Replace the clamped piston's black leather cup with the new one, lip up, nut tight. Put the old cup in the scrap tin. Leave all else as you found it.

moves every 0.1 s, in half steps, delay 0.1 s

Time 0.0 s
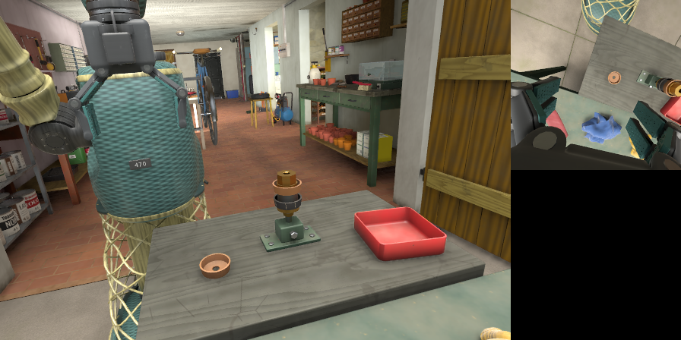C519 R455519361500600500595500530112e351420407

hold
Re492508488
Re479520469
Re472528455
Re472532452
Re472536452
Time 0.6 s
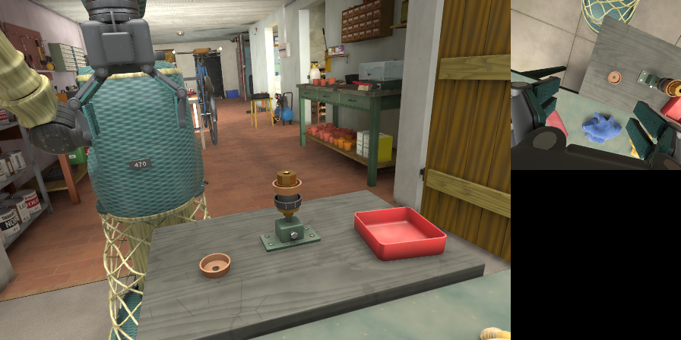C519 R455519361500600500595500530112e348424401

R502500501500500500460e475538455
R509500505500502500460e494524471
R522502511500506500460e515506492
R549506526500510500500e544494507
R570514539500514500460e569490512
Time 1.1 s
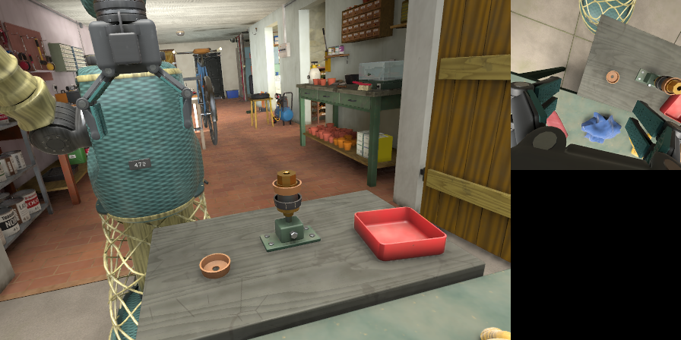C519 R459519363500600500596500527104e345430393

R581522543500518500460e584490516
R589524547500520500500e591494520
R592526547500522500500e592498521
R590528548500522500500e592500521
R590528548498520499500e590504524
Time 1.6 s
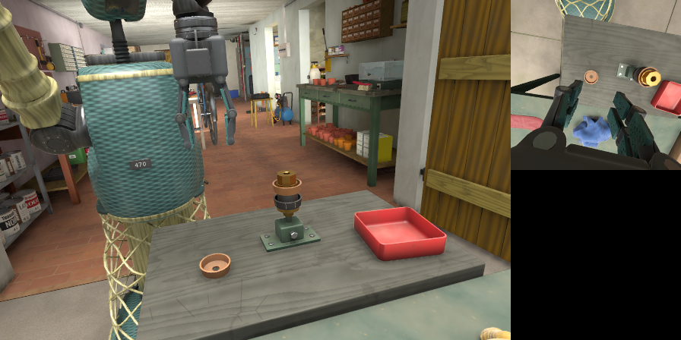C519 R482525375499600500600501509054e368428397

R589528547500520497500e590508527
R589530547501522498500e588512526
R590532546500522497500e585522515
R580534542498518499500e575524511
R565532535500516500500e565520516
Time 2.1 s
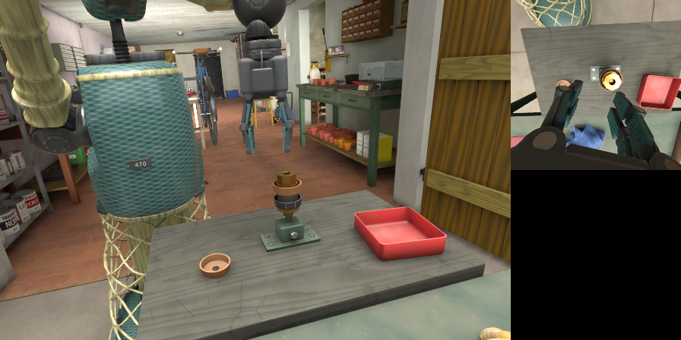C519 R506534388500600500599500489054e393432404

R541526522501512498500e545514512
R521522510500506497500e522508505
R504512501e507504501
R499504502e501502498
R499500502500500500500
